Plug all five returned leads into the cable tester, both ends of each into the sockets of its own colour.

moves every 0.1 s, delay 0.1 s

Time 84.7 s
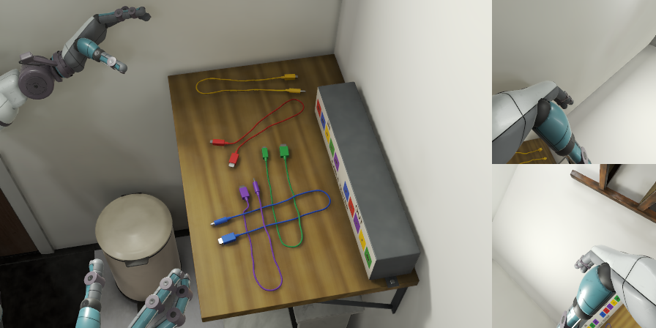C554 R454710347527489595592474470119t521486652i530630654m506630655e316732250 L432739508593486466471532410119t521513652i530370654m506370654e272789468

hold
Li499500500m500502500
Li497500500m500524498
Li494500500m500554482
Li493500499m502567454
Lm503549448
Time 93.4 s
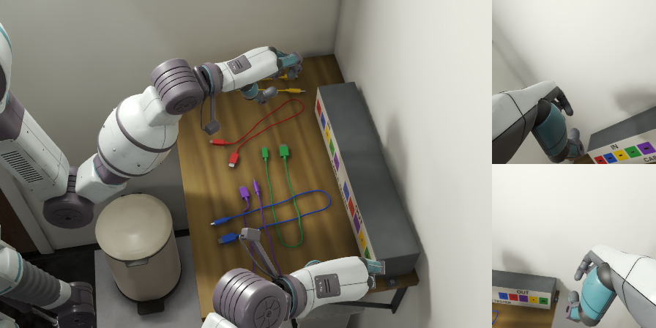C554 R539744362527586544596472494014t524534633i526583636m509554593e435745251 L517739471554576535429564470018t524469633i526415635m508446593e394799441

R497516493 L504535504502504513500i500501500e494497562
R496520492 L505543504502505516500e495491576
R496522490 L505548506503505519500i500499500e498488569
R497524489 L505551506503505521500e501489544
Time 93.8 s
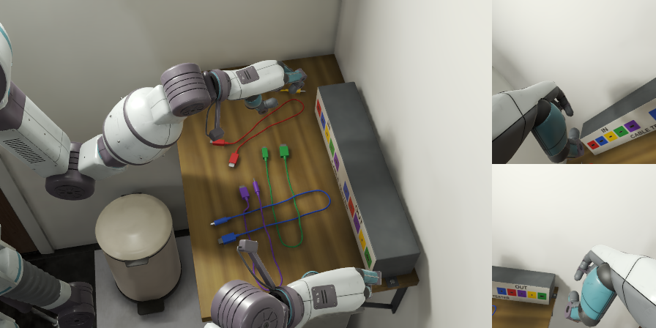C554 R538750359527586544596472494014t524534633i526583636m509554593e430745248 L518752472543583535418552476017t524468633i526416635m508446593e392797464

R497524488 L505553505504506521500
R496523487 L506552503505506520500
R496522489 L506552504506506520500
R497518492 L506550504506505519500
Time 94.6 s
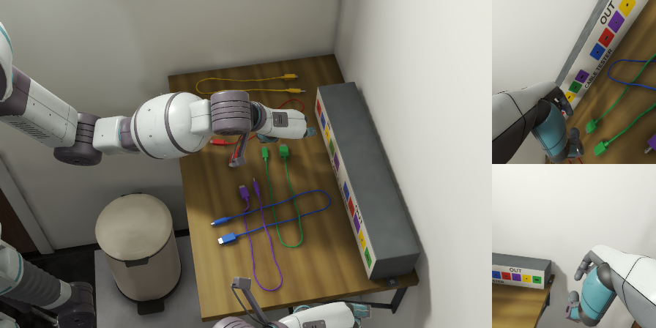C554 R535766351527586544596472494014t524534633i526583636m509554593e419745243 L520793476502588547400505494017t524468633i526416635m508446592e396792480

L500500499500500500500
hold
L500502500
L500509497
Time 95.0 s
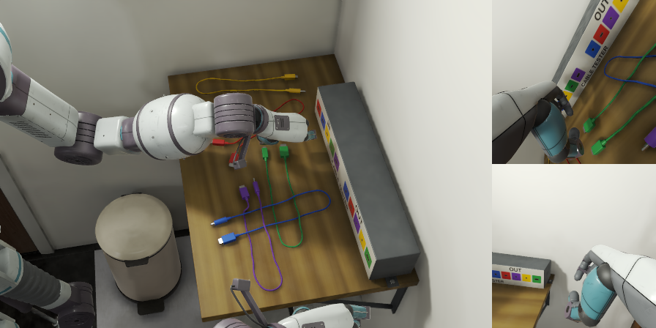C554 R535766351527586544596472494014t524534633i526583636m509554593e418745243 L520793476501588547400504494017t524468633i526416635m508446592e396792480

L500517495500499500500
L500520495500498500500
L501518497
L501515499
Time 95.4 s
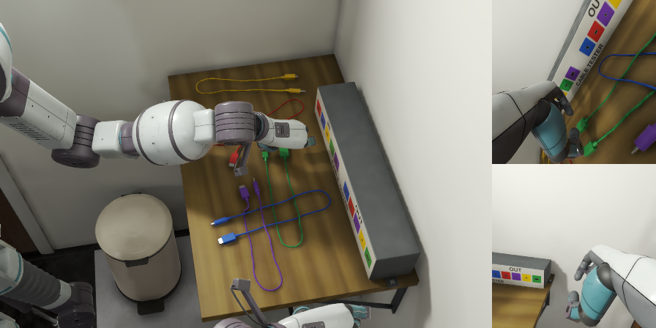C554 R535766351527586544596472494014t524534633i526583636m509554593e419745243 L520798475500588547400504492017t524468633i526416635m508446592e394793478

L501511500
L505505500
L510502501
L513501501
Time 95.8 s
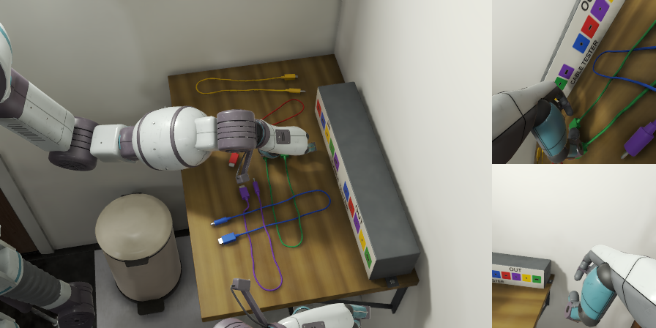C554 R535766351527586544596472494014t524534633i526583636m509554593e419745243 L521803474500588547400504492017t524468633i526416635m508446592e394794477

L512501501
L506505500e503499502
L500507500
L497505500
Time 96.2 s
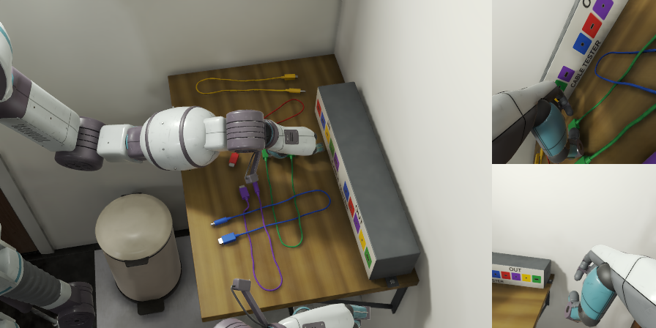C554 R535766351527586544596472494014t524534633i526583636m509554593e419745243 L526804474500588547400504492017t524468633i526416635m508446592e397793476

hold
Lt501501501i500501500
hold
Lt501500501i500502500
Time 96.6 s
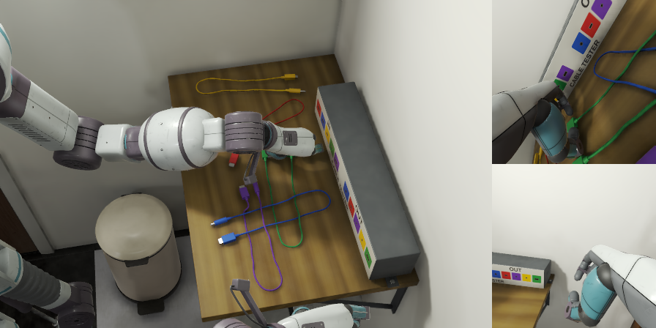C554 R535766351527586544596472494014t524534633i526583636m509554593e419745243 L525804474500588547400505492016t524467632i525415635m508446592e396793477

Lt501497501i501505500
hold
Lt501497501i501505500
L500503501i500504501
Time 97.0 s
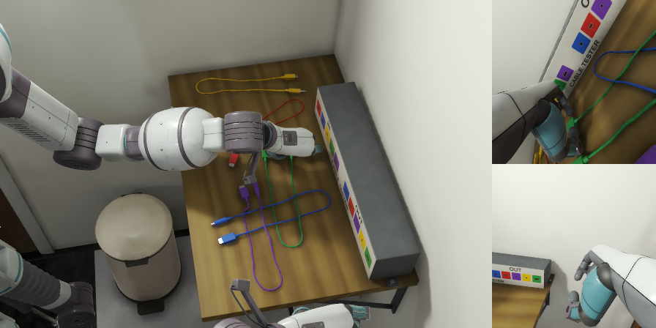C554 R535766351527586544596472494014t524534633i526583636m509554593e419745243 L525804474500588547400505492013t524465633i526418635m508446592e396793477

Li500504501
Lt500498500i500504500
Lt501498500i501505500
Lt501497500i501505500
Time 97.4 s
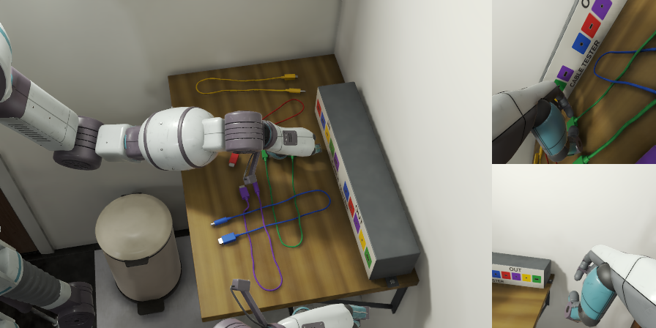C554 R535766351527586544596472494014t524534633i526583636m509554593e419745243 L525804474501588547400505492009t524463633i526421635m508446592e396793477

Lt500502500i500500501
Lt500498499i500503499m500500499
Lt501494498i501507497m501500496
Lt502490496i502510495
L499503500i502509496m500500496
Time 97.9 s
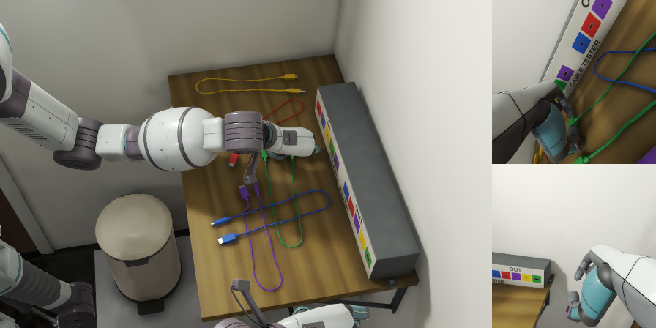C554 R535766351527586544596472494014t524534633i526583636m509554593e419745243 L525804474501588547400505492006t524461632i526424635m509446590e396793477

Lt501491497i502510496m500500496
Lm500500496
Lm500500496
Lt500491497m500500496
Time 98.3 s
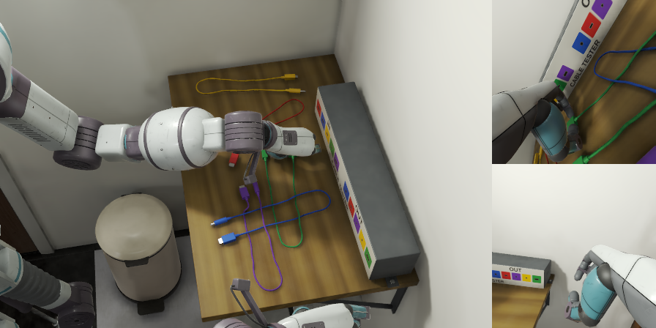C554 R535766351527586544596472494014t524534633i526583636m509554593e419745243 L525804475501588547400505492005t525460632i527424635m509445585e396793477

L499502499
L500496495i502511496m500500496
L501488490500501500500
L503479483500507500500t500493498i501510496m500499497
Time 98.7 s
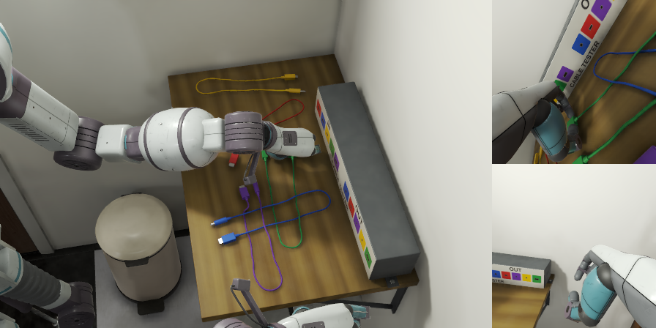C554 R535766351527586544596472494014t524534633i526583636m509554593e419745243 L525803473500588547400505492005t524460632i527424635m509445581e396793476

L503474476500514500500t500496499i500506497
L504474467499521500500t500497499
L507476459499526501500t501495498i501507497
L509480454499528501500t501494497i502508496
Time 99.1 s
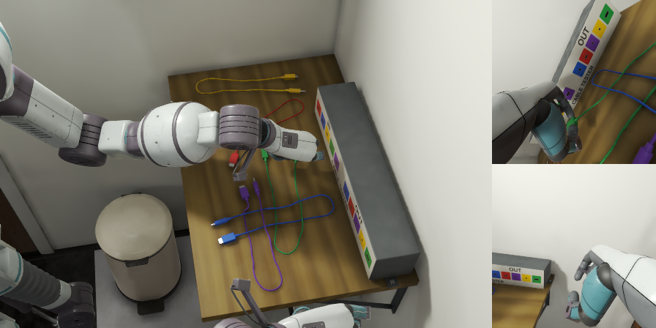C554 R535766351527586544596472494014t524534633i526583636m509554593e419745243 L527792459513588545402505520006t524461633i526424635m509444578e401791479

L510484451499529500500t501492497
L510489450499529501500t501491496i502509495
L510492450498528501500t501490497i502511495
L511495450498528501500
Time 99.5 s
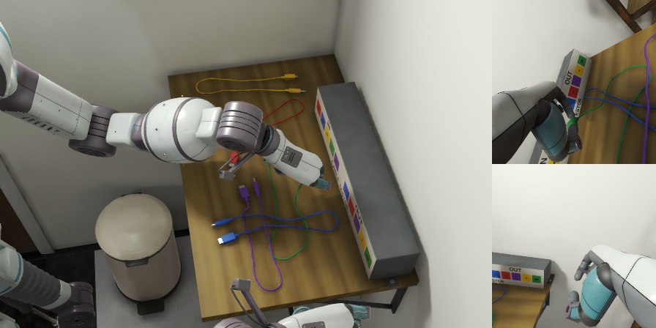C554 R535766351527586544596472494014t524534633i526583636m509554593e419745243 L531787441527589537415504553006t524461632i527424635m509444578e406788482

L511498449498528501500t501490496
L512498449498528501500
L513500449498528501500
L515502450498529501500
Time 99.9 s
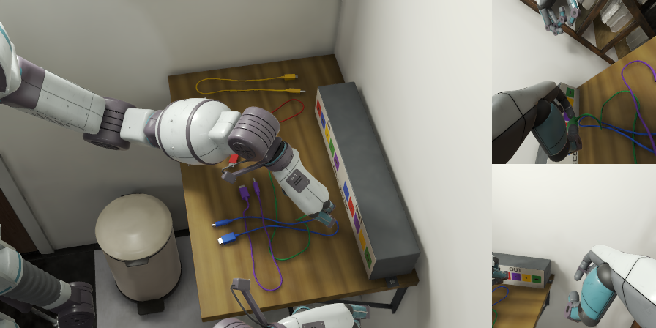C554 R535766351527586544596472494014t524534633i526583636m509554593e419745243 L537785417539590521446504584006t524460633i527424636m509444578e419782483

L516504452498528501500
L517506458499525501500
L518509464499520501500
L519511473499512500500
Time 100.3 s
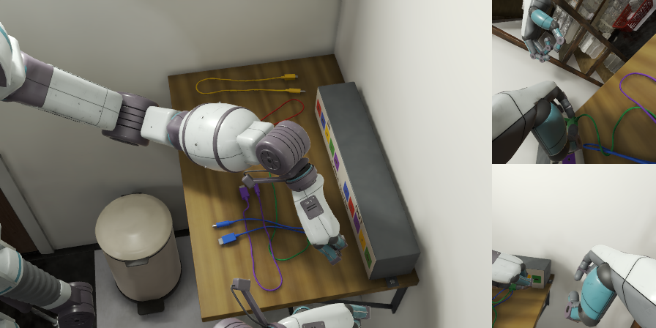C554 R535766351527586544596472494014t524534633i526583636m509554593e419745243 L542787400543590508475504597006t524460633i527424636m509444578e429777481

L518513482
L514513490499501500500
L511510497
hold
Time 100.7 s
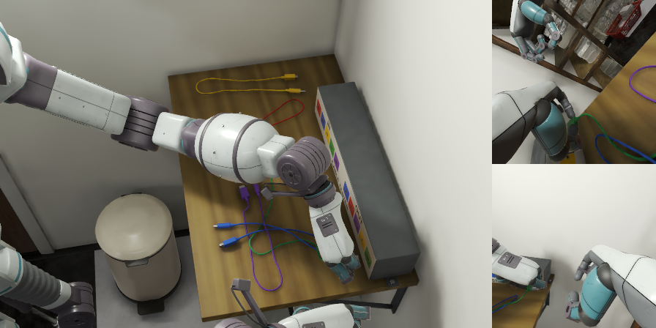C554 R535766351527586544596472494014t524534633i526583636m509554593e419745243 L549792393543590504482504598006t524460633i527424636m509444578e435774475

Lt501493498i501509496
L500500500t500496499i500506497
hold
hold
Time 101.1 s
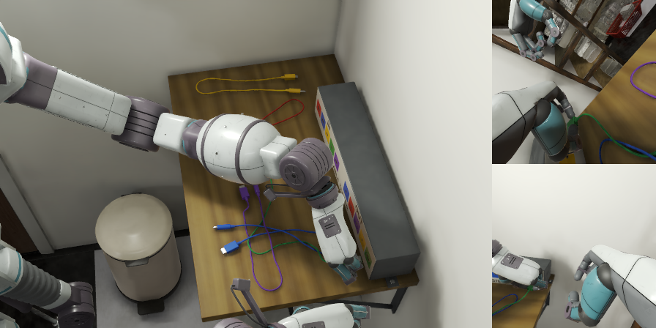C554 R535766351527586544596472494014t524534633i526583636m509554593e419745243 L550793393543590503482505598006t524461633i527424636m509444578e436774475

L504500502t501494498i501507497e501501496
L508500503499499500500t501491497i502509495m500500501e504499496
L509501503i502510495e506495501
L507501502t501491497e507492507
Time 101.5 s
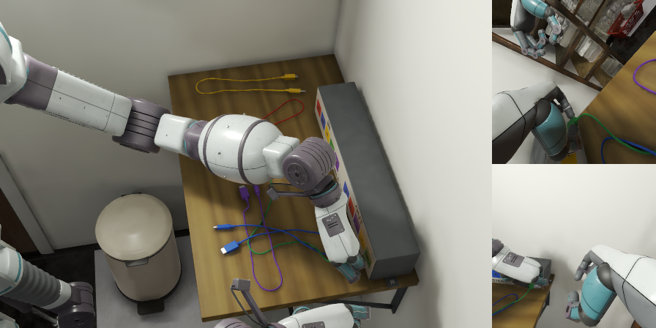C554 R535766351527586544596472494014t524534633i526583636m509554593e419745243 L552793394543590503481506598006t524461633i527424636m509444579e436774474

L504501501e506491509
L503500501e506492508
L503499500e505494504
L503501500e503498501
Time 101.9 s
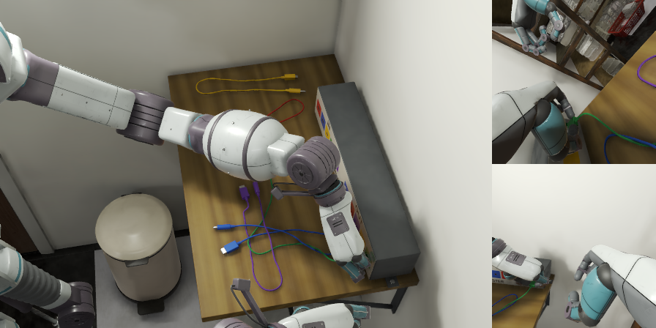C554 R535766351527586544596472494014t524534633i526583636m509554593e419745243 L554793394543590503481506598006t524461633i527424636m509444579e439771477

L503501501
L503501502t501490496i502511494m500500499
L503501502t501487495i503513493
L504501501t501485494i503515492
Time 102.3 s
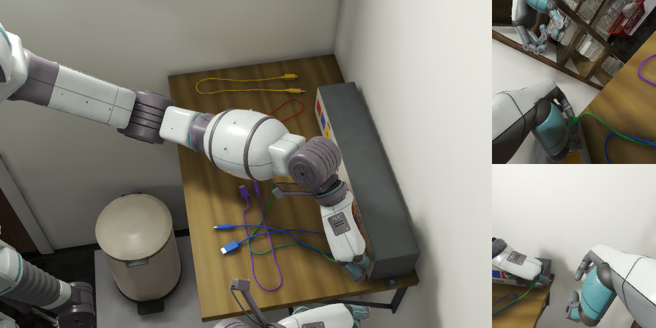C554 R535766351527586544596472494014t524534633i526583636m509554593e419745243 L555793394543590503481506598006t525461633i527425635m509444579e440770477

L505501500t501483493i503517491
L507501500t501482492i502519490
L508501501t502480490i503520488
L509501502
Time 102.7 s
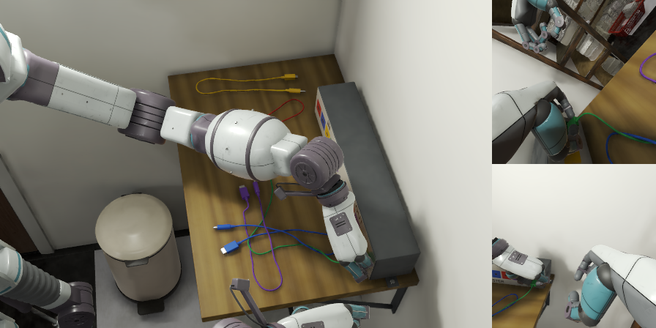C554 R535766351527586544596472494014t524534633i526583636m509554593e419745243 L556794394543590503481506598006t525461633i526425635m509444578e440770477

Lt501479490
L506501502
hold
L503501501
L503501501500500500500
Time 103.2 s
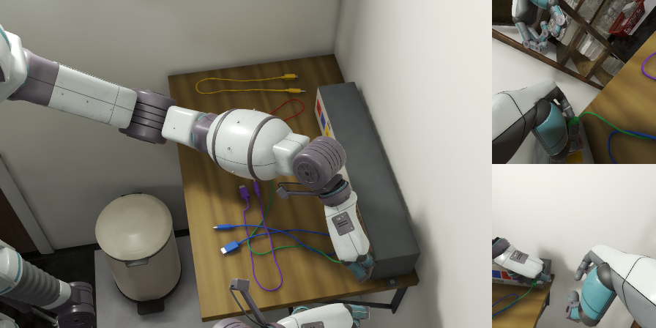C554 R535765351527586544596472494014t524534633i526583636m509554593e419745243 L556793394543590503481506598006t526461633i527425635m509444578e441769476

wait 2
L502501501t500484493i503515492
R501501500 L502501500t500494498i501506498
L501500500t500501500i500499500
L500499500
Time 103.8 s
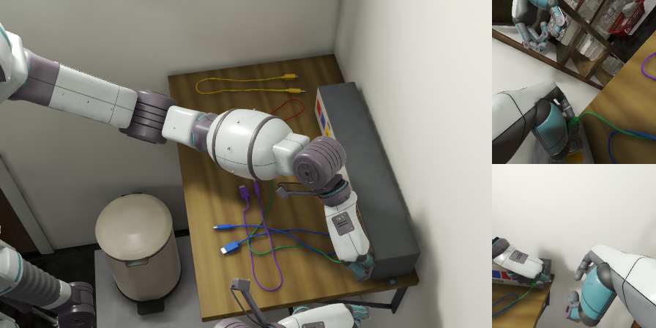C554 R535766351527586544596472494014t524534633i526583636m509554593e419745243 L556793394543590503481506598006t526461633i527425635m509444578e441769477

L499497499t500501500
L497494499t500501500i500499500
L491488501t500503500i499497500
L485483506500499500500t500504500i499495500m500501502
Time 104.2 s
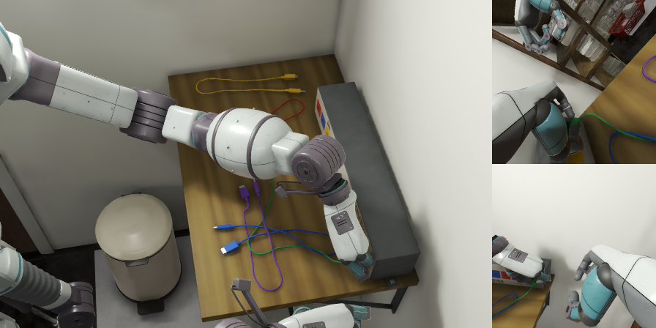C554 R535766351527586544596472494014t524534633i526583636m509554593e419745243 L555791394543590503481506598009t526463634i526423636m509444578e441769478

L479481517500491500500t499502500m500501507
L476482529500483500500m500502509
L475486538500478500500t499499500m500501509
L476489543500477499500m500500507e468515516
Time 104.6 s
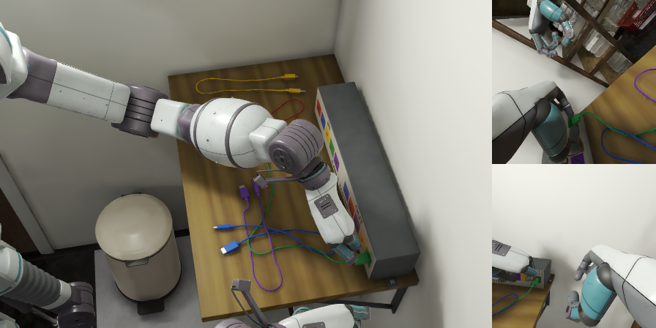C554 R535766351527585544596472495014t524534633i526583636m509554593e419745243 L547784403542590510466506594012t525465634i526419636m509446586e435771483

L477494546501476499500t499500500m500499505e467515513
L478498546501476500500e468514511
L478501546501476500500e469513510
L477504546501476500500m500500501e469513508
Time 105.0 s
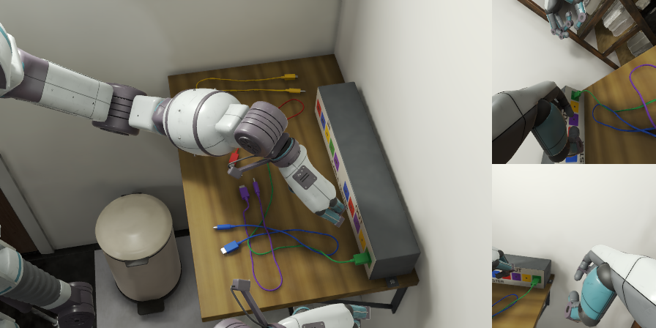C554 R535766351527585544596472495014t524534633i526583636m509554593e418745243 L537781423537590524437506577012t524465633i526419636m509446592e422777490

L476507546501476500500e468513506
L476507546502476500500e469512503
L475509545502476500500
L475510545502476500500
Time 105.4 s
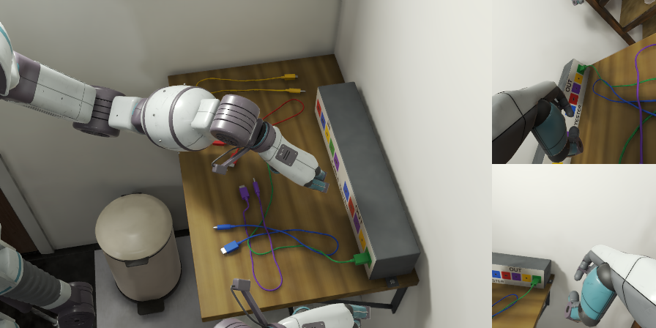C554 R535766351527585544596472495014t524534633i526583636m509554593e419745243 L527784443527589535415505552012t524465634i526419636m509446593e408783493

L475512544502476500500
L475512544502476500500
L475513544501475501500
L475513542501476501500
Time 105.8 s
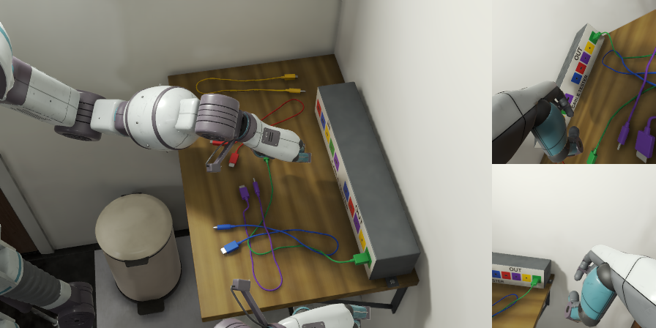C554 R535766351527585544596472495014t524534633i526583636m509554593e419745243 L517788462514589544402506520012t524465634i526419636m509446593e396787493

L479512534502480501500
L485509525502486501500
L492505513501492501500
hold
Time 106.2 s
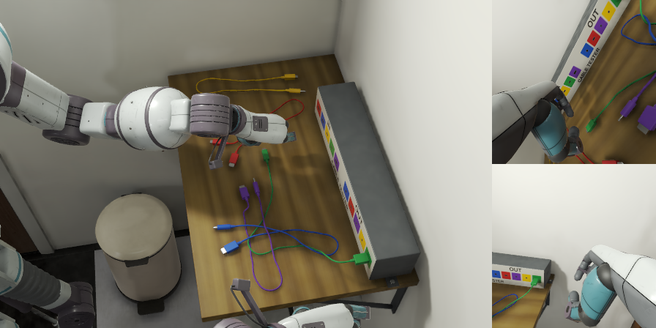C554 R535766351527586544596472494014t524534633i526583636m509554593e419745243 L508792475502589546400505494012t524465634i526419636m509446593e387789492

hold
hold
hold
Le498505489
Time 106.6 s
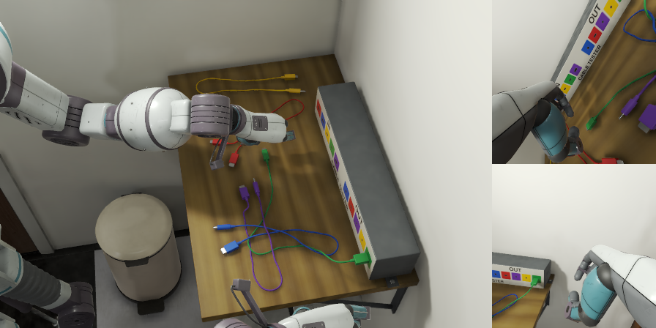C554 R535766351527586544596472494014t524534633i526583636m509554593e419745243 L508792475501588547400505494012t524465634i526419636m509446593e388789492

Le497511475
Le496514467
Le497514464
Le497513463
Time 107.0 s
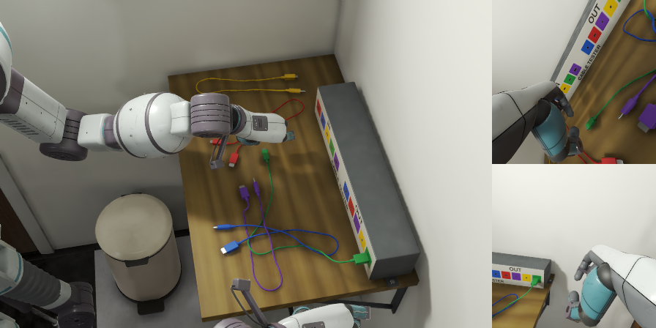C554 R535766351527586544596472494014t524534633i526583636m509554593e419745243 L508792475501589546400504494012t524465634i526419636m509446593e386793484

Le498511463
L500500501e499509463
Le499506471
L500500500501500500500
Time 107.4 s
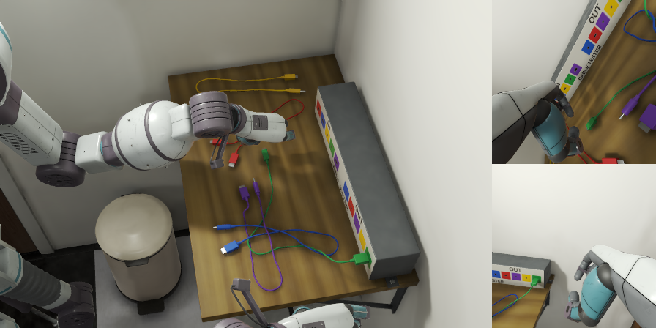C554 R535766351527586544596472494014t524534633i526583636m509554593e419745243 L508792475501589546400504494012t524465634i526419636m509446593e385798465

hold
hold
L500502500i500501500
L501508495500496500500t500499499i500501499e500500503
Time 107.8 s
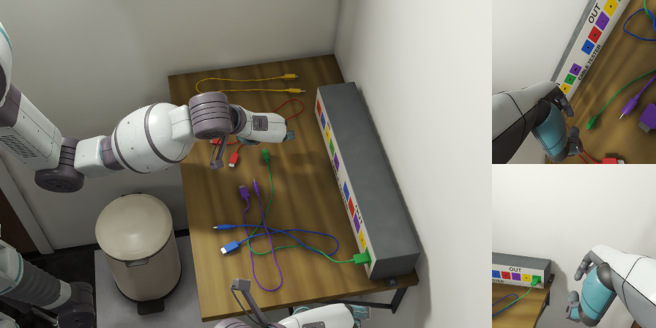C554 R535766351527586544596472494014t524534633i526583636m509554593e419745243 L508792475501588547400504494012t524465634i526419636m509446593e385798465

L502516491500492500500t500496498i501504498m500500498e501499507
L502520492500491500500t500499500i500501500m499500500e501498512
L501520495500492500500t500497499i500503499m500500499e500497514
L500518497t501495499i501505499m500500496e498498510
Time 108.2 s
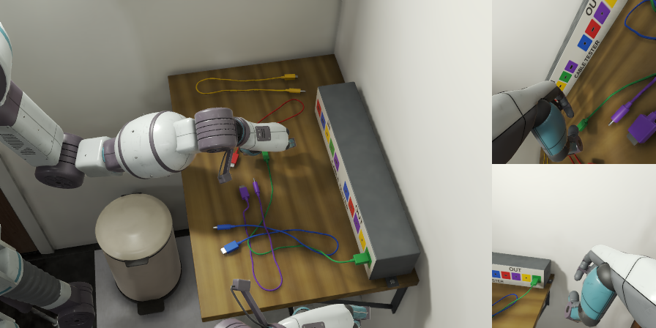C554 R535766351527586544596472494014t524534633i526583636m509554593e419745243 L509799473496588547401504484009t524463633i526421635m508446592e386798467

L500515499t500501501i500499501m500500501
L500512499
L500508499i499496501
hold
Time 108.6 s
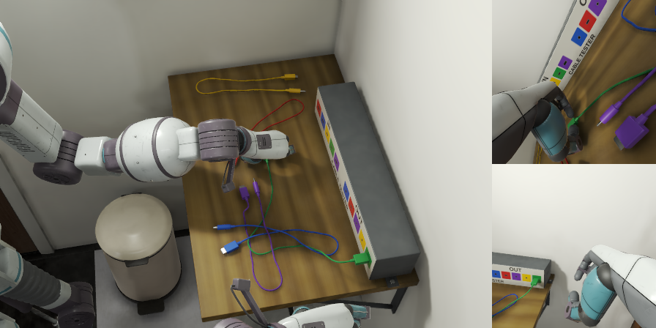C554 R535766351527586544596472494014t524534633i526583636m509554593e419745243 L508804472495588547402504481008t524462633i526421635m508446592e384798470

L500503500500500500500
hold
Lt501502501i500499501
Lt501499501i500501501
Lt500495501i500504501
hold
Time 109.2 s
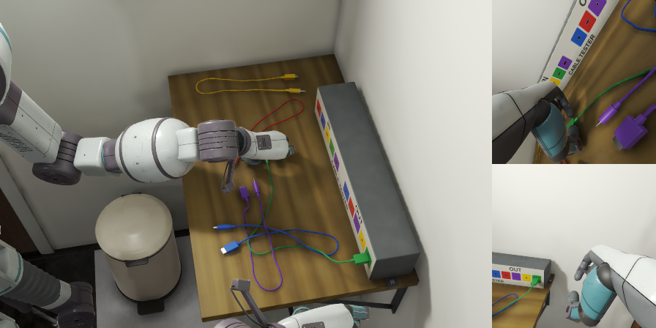C554 R535766351527586544596472494014t524534633i526583636m509554593e419745243 L508804472495588547402505481008t524462633i526421635m508446593e384798470

Li501505500
Lt501498500i501505500
Lt501498500i501505500
Li501505500
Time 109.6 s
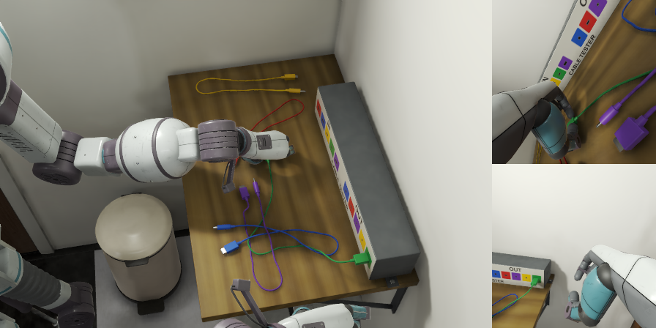C554 R535766351527586544596472494014t524534633i526583636m509554593e419745243 L509804472496588547402505481001t524457633i527425635m508446593e384798470

Lt500500499i500501499
Lt501496497i501505497m500500497
Lt501492496i501508496m500501496
Lt502491496i502509496
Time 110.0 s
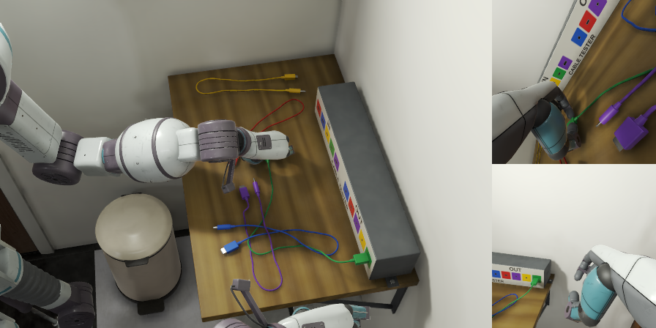C554 R535766351527586544596472494014t524534633i526583636m509554593e419745243 L509804472496588547402505481000t524456632i527426634m508446591e384798470

Li501509497m500500496
Lm500500496
Li501510496m500500496
Lt501491496i502510496m500500496
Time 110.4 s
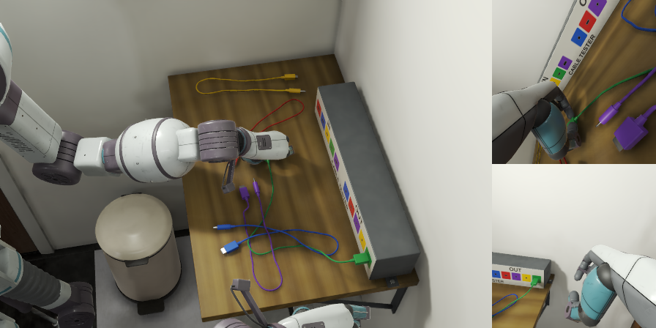C554 R535766351527586544596472494014t524534633i526583636m509554593e419745243 L509804472496588547402505481000t524456632i527426634m508446586e384798470

Lm500500496
L500501500
L501495500m501500497
L502487500500501501500
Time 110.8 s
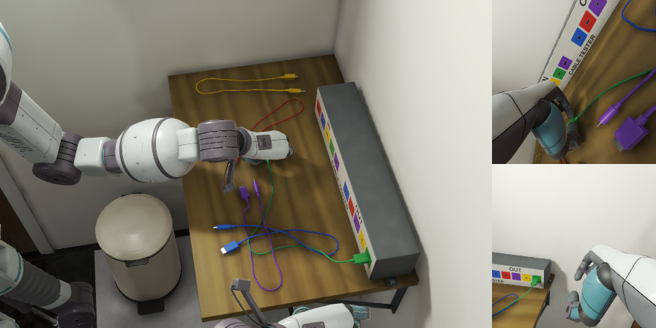C554 R535766351527586544596472494014t524534633i526583636m509554593e419745243 L509804472495588547402505481000t524456632i527427635m509446582e384798470

L504481500499508505500t501492497i501508497m500499498
L505482499497517510500t501496498i501505498m500499498
L507481500495524514500m500498498
L509480500493528515500t501495498
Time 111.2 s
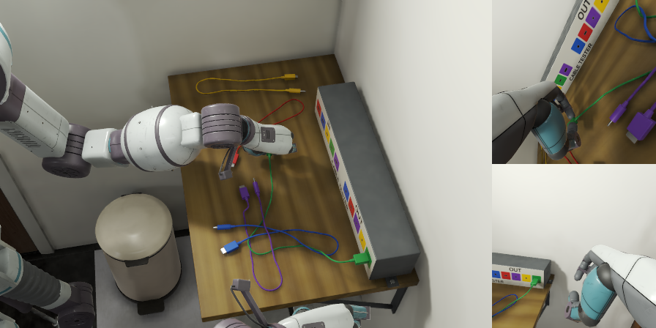C554 R535766351527585544596472494014t524534633i526583636m509554593e419745243 L510797471495589546400495497000t524456633i527427635m509445579e389796473

L512478500491530514500t501494498i501507497
L514479498489531512500t501493497i501508496
L517481497488532507500t501492496i501509496
L521485496488533503500t501490495i501509495
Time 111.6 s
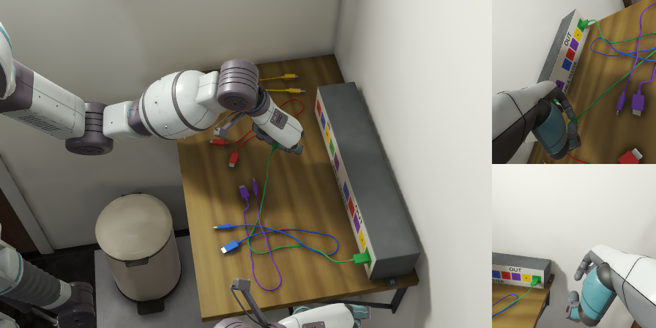C554 R535766351527586544596472494014t524534633i526583636m509554593e419745243 L516789470496593537411480540000t524456633i527427635m509444578e402789484

L523492496490533499500
L525497496491533494500i502510495
L525503497492532490500e505493510
L523506498494531487500e501495508
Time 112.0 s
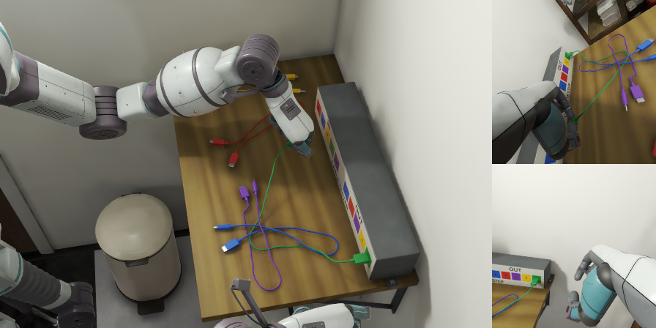C554 R535766351527586544596472494014t524534633i526583636m509554593e419745243 L526786468513596523439490578000t524456633i527427635m509444578e410783492

L519509499497528486500e499497507
L516509501499524486500
L513510501500519489500
L512508501500514491500
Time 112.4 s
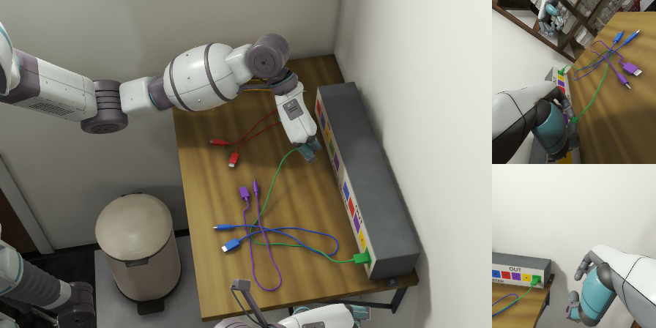C554 R535766351527586544596472494014t524534633i526583636m509554593e419745243 L535790467537592509472502596000t524456632i528427635m509444578e410781495

L510509501500508495500
L508509501t502491497i501509496
L506505501t501495498i500506497
Lt501496499i500505498
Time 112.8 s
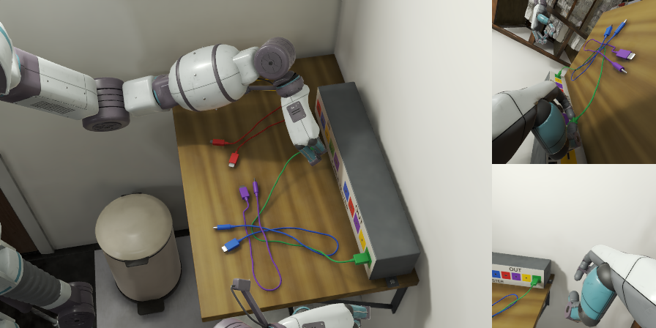C554 R535766351527586544596472494014t524534633i526583636m509554593e419745243 L539793467543590505482503598000t524456633i527427635m509444578e411780496

L500500500
hold
L500500500t501494498i501506497
L503500501500501500500t502491497i502508496m500500501
